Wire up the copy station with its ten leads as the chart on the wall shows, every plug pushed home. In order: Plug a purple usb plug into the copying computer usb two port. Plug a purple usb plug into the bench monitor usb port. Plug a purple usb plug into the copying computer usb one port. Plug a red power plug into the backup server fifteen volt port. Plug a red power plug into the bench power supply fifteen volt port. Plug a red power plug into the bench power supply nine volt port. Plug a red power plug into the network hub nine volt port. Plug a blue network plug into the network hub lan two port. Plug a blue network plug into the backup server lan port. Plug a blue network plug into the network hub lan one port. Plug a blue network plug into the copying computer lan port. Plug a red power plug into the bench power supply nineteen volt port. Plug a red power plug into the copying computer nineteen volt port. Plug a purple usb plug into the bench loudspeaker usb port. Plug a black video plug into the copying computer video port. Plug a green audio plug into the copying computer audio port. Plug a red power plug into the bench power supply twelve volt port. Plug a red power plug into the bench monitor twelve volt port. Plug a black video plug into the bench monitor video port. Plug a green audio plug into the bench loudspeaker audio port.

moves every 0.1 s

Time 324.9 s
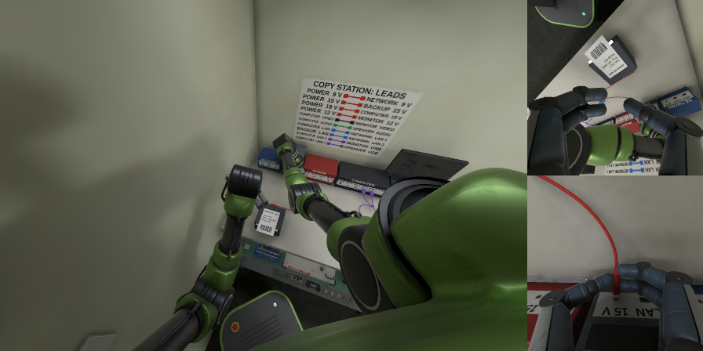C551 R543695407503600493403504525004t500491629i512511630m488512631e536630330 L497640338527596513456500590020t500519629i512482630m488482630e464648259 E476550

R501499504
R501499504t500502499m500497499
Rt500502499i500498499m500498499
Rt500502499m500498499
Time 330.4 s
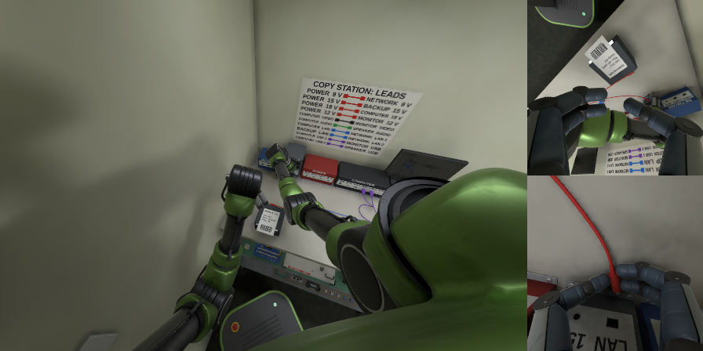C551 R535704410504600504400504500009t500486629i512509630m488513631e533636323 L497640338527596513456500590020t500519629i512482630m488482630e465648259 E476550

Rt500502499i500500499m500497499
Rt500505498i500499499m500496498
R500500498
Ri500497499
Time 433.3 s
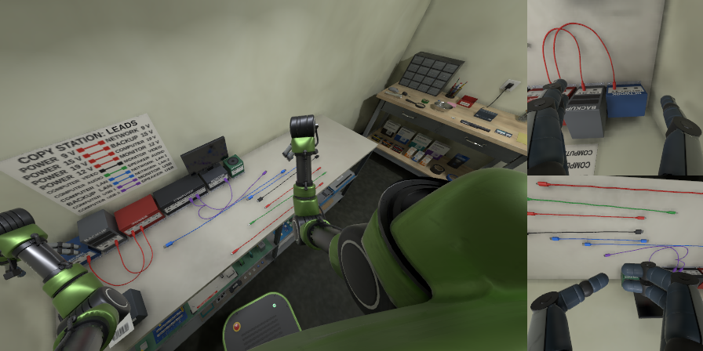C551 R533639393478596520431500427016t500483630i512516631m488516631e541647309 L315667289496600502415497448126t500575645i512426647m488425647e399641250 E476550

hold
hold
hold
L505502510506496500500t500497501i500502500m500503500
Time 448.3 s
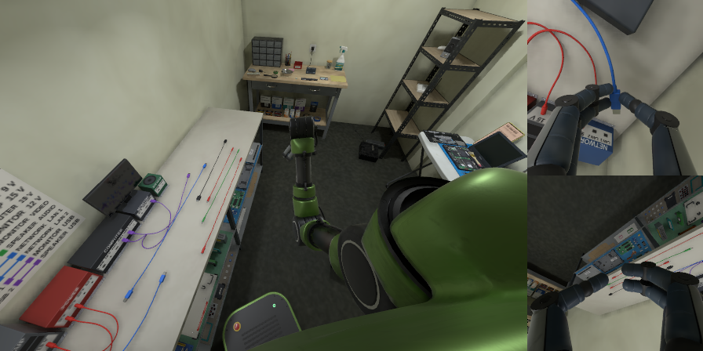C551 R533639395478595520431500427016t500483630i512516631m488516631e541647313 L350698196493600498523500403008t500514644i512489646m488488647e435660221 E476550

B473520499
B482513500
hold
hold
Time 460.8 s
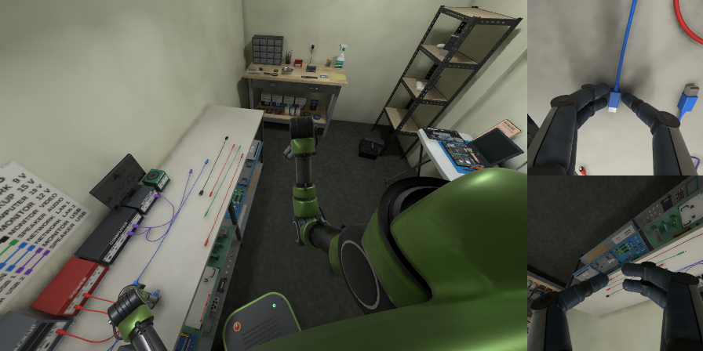C551 R532640394478596520431500427016t500483630i512516631m488516631e540647309 L384723268504600507409500541016t500517646i512484647m488483647e464657202 E476550

L500500500t500494500i500506500m500505500
Lt500497500i500506500m500505500
Lt500496498i500503499m500503499
Lt500492496i500506497m500506497
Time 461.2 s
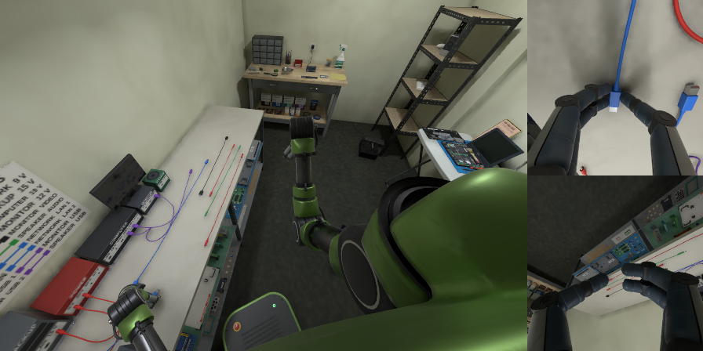C551 R532640394478596520431500427016t500483630i512516631m488516631e540647309 L384723269504600507409500541012t500515646i512487647m488485647e463657202 E476550

Lt500486493i500509495m500509495
Li500510496m500510496
Li500511495
Lt500488495
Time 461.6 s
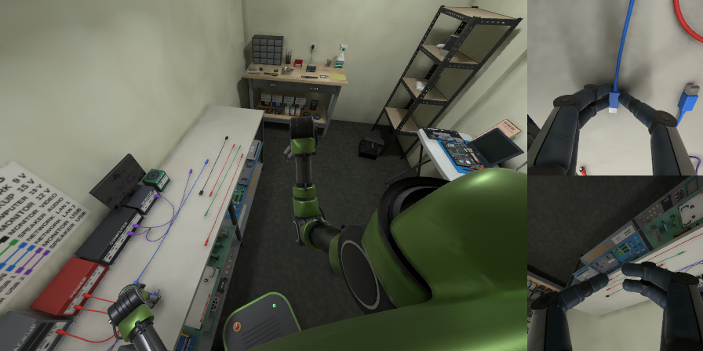C551 R532640394478596520431500427016t500483630i512516631m488516631e540647309 L384723269504600507409500541010t500513645i512486647m488486646e464657202 E476550

Lt500490496i500510496m500509497
Lt500492497i500508497m500508497
hold
hold
L499491498500499500500
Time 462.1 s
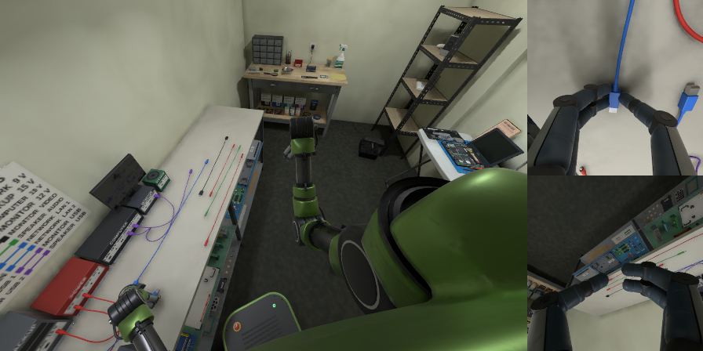C551 R532640394478596520431500427016t500483630i512516631m488516631e540647309 L384723269504600507409500541010t500513645i512486646m488486646e464657202 E476550

L498481497500496500500
L493469494500490499500
L489462490499482498500
L483460485499474498500
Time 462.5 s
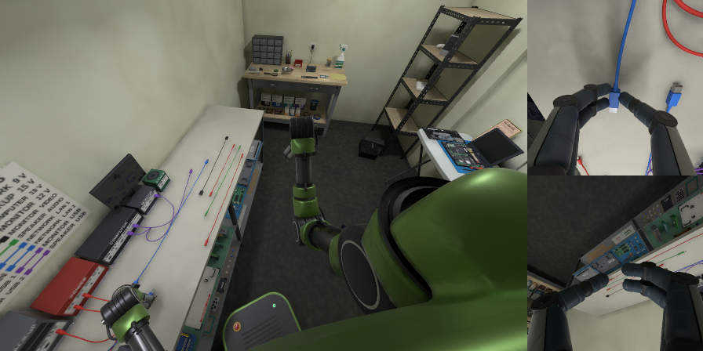C551 R532640394478596520431500427016t500483630i512516631m488516631e540647309 L383717268504600507406501535010t500513645i512486647m488486646e464657202 E476550

L478463482500467498500t500491497i500509497
L473471480500464498500t500490496i500510497m500509497
L468479479500462498500t500488495i500511496m500510496
L465486478500462497500
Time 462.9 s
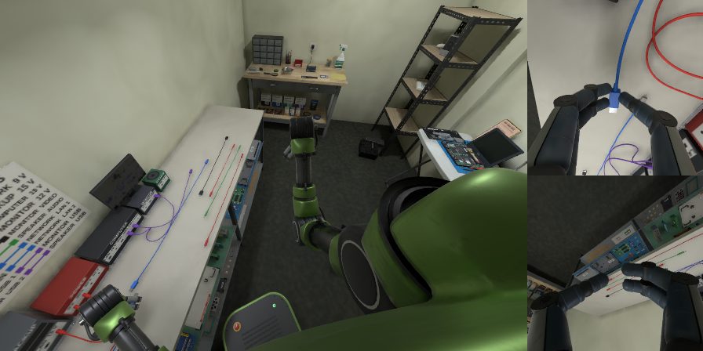C551 R532640394478596520431500427016t500483630i512516631m488516631e540647309 L374705262503600509400504496010t500513645i512487647m488486646e460658207 E476550

L462490476500462497500
L460493474500462498500
L458495472500462498500
L457495470500462498500
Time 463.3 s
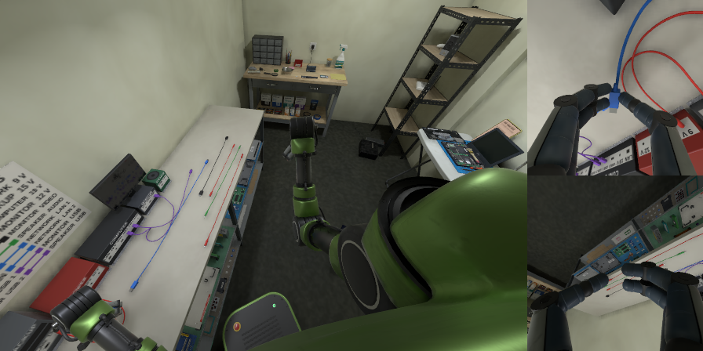C551 R532640394478596520431500427016t500483630i512516631m488516631e540647309 L364703255502599511409507459010t500513645i512487647m488486646e451660214 E476550

L457495468500462499500
L456495465499462499500
L456496462499462500500
L455497459499462500500
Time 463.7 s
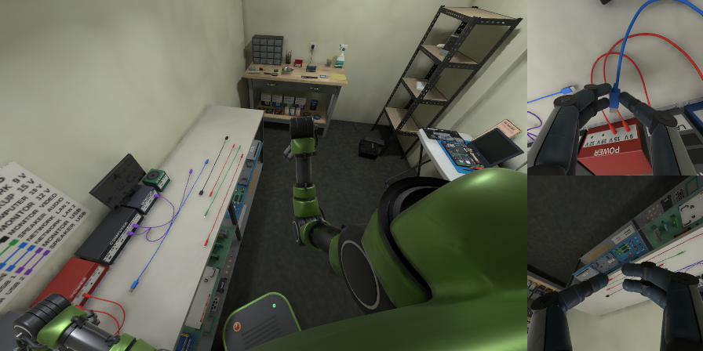C551 R533640394478596520431500427016t500483630i512516631m488516631e541647309 L347701243499599511438508422010t500513645i512487647m488486646e438660220 E476550

L454499458498463501500
L452509461498466501500
L452520468497472502500
L457530481498482501500
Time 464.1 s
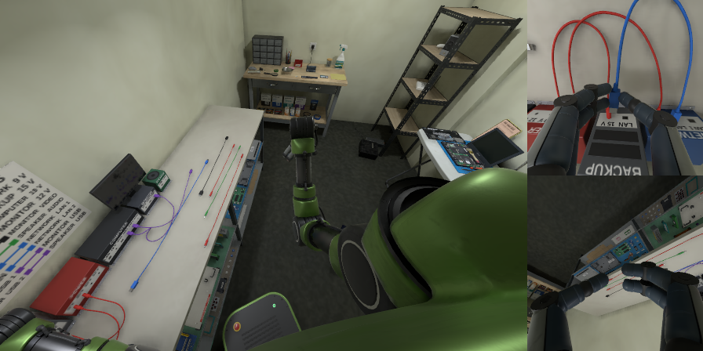C551 R533640394478596520431500427016t500483630i512516631m488516631e541647309 L332704231494599509473507404010t500513645i512487647m488486646e423657223 E476550

L464533493
L473528500
L481520503500499501500
L489510502
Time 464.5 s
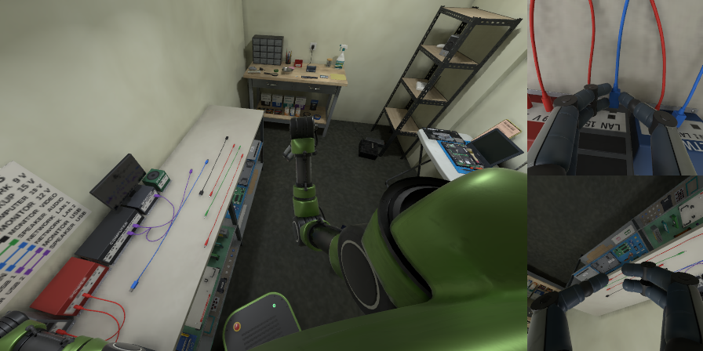C551 R533640394478596520431500427016t500483630i512516631m488516631e541647309 L322713229494600507480506402010t500513645i512487647m488486646e413654224 E476550

hold
Lt500492498i500509497m500507498
hold
hold
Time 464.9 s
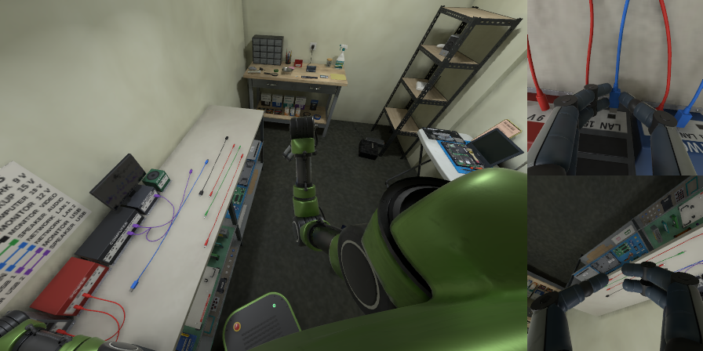C551 R533640394478596520431500427016t500483630i512516631m488516631e541647309 L320715230493600507481506402010t500514646i512487647m488486646e412653225 E476550

Lt500491497
hold
hold
L502499500
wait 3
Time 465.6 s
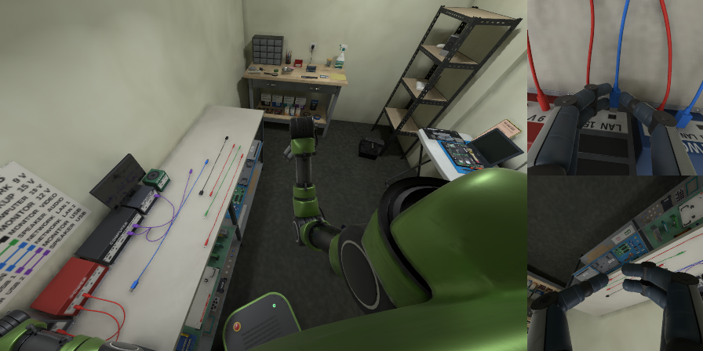C551 R533640394478596520431500427016t500483630i512516631m488516631e541647309 L320715230493600507481506402010t500514646i512487647m488486646e412654225 E476550

L499499500499500502500
L497500501498501503500
L495500502497501504500
L494500502
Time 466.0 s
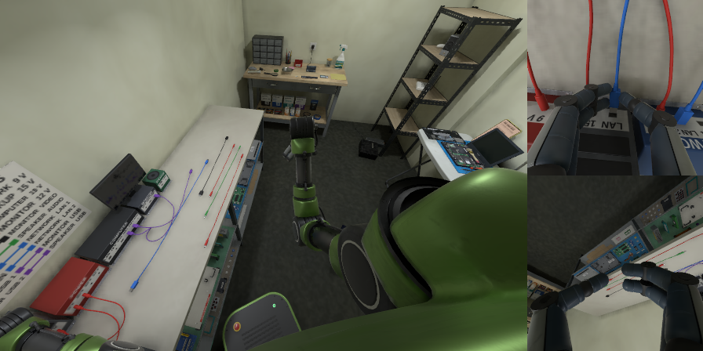C551 R533640394478596520431500427016t500483630i512516631m488516631e541647309 L319715231491599505480503402010t500514646i512487647m488486646e412654225 E476550

L494499501
L494499501499500502500
L495500500
L496500501
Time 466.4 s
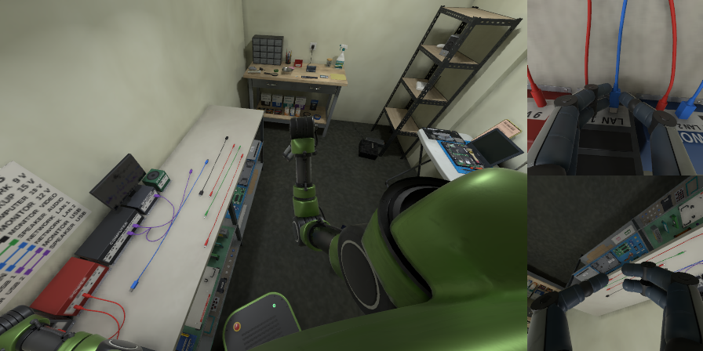C551 R533640394478596520431500427016t500483630i512516631m488516631e541647309 L317715231488599504480501402010t500514646i512487647m488486646e411653226 E476550

L496499501500500500500
L496499501
L496498500t500490496
Lt500489495i500510496m500508497
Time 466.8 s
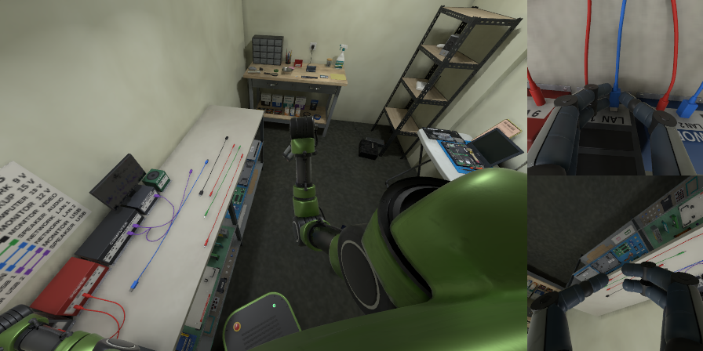C551 R533640394478596520431500427016t500483630i512516631m488516631e540647309 L316715231489599504480501402010t500514646i512487647m488486646e409652226 E476550

Lt500488495i500511496m500509497
L498499500t500487494i500512495m500510496
Lt500488495
hold
L497499500t500483492i500515493m500513494
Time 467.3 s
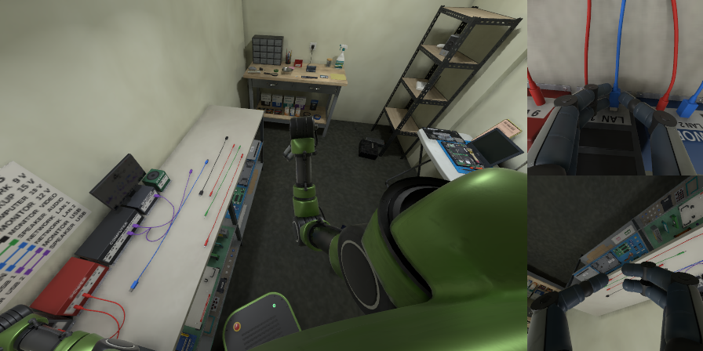C551 R533640394478596520431500427016t500483630i512516631m488516631e540647309 L316715231489599504480501402010t500513645i512487647m488486646e409652226 E476550

L496499501501500501500i500516493m500514495
L494499501t500482491m500514494
L493499501i500516493
L492498501
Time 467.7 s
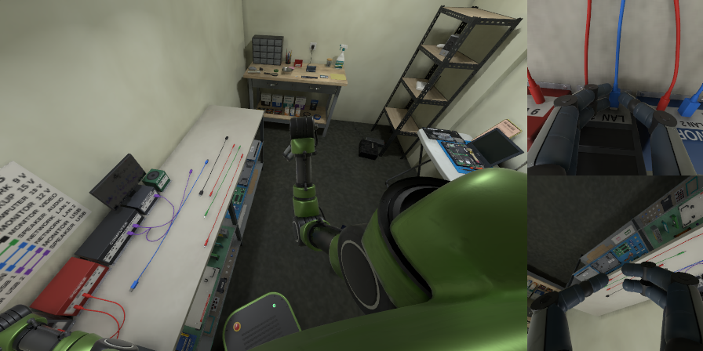C551 R533640394478596520431500427016t500483630i512516631m488516631e540647309 L315715232489599504480502402009t500513645i512487646m488486646e408652226 E476550

L491498501500500502500
L489499502
L488499502
L487498502
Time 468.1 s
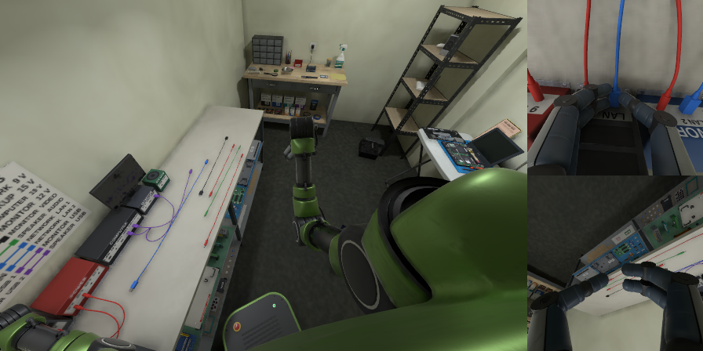C551 R532640394478595520431500427016t500483630i512516631m488516631e540647309 L313715232488599504480501402009t500513645i512487646m488487646e406651227 E476550

hold
L493498501
L497499500
L499499500
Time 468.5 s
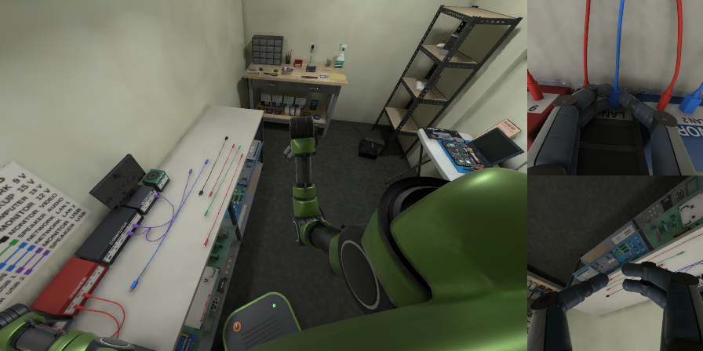C551 R532640394478595520431500427016t500483630i512516631m488516631e540647309 L313715232488599504480501402009t500513645i512487646m488486646e406651227 E476550

L499499500
hold
hold
hold
L500499499500500500500
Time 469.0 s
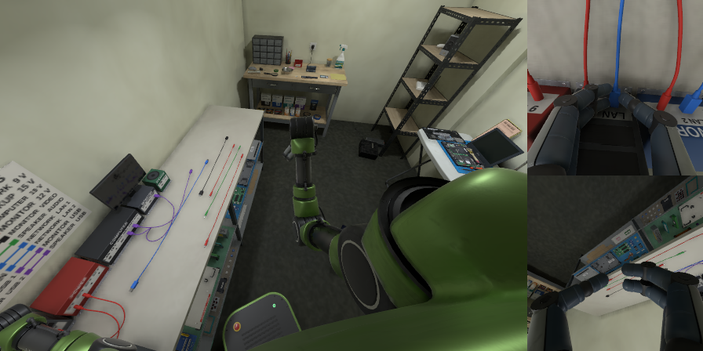C551 R532640394478596520431500427016t500483630i512516631m488516631e540647309 L314715232488599504480501402009t500513645i512487646m488487646e407652227 E476550

Lt500482491i500515494
hold
hold
L501499499
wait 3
Lt500487494i500511496m500510496
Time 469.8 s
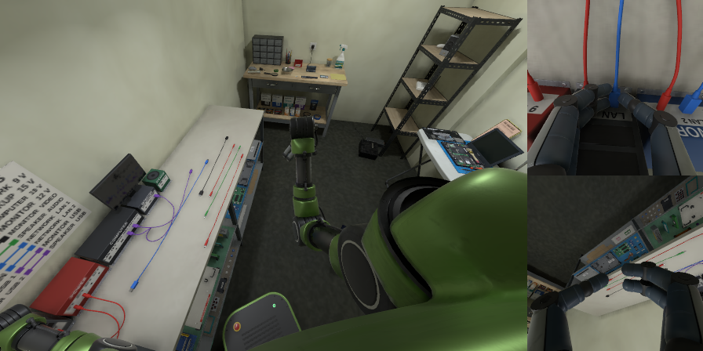C551 R533640394478596520431500427016t500483630i512516631m488516631e541647309 L314715232488599504479501402009t500513645i512487646m488486646e408652226 E476550

L500499500t500496499i500503499m500503499
Lt500501500i500499500m500499500
L499499500t500502500i500498500m500498500
Lt500503500i500497500m500497500
Lt500503500i500497500m500497500
Lm500497500
Lm500497500
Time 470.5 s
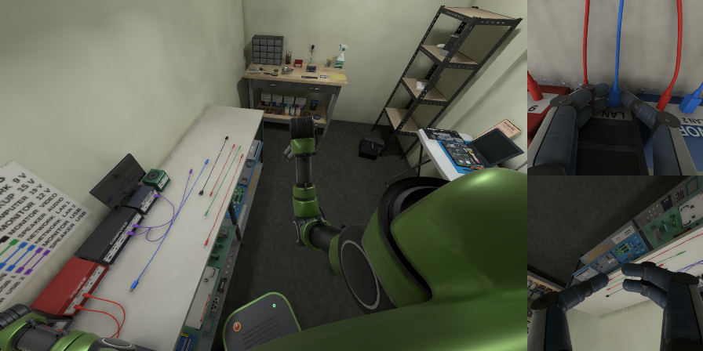C551 R533640394478596520431500427016t500483630i512516631m488516631e541647309 L314715232488599504480501402017t500517645i512483647m488484646e408652227 E476550

Lm500496500
L501499500
L502499500
Lm500497501
L502498499m500497501
L502492499
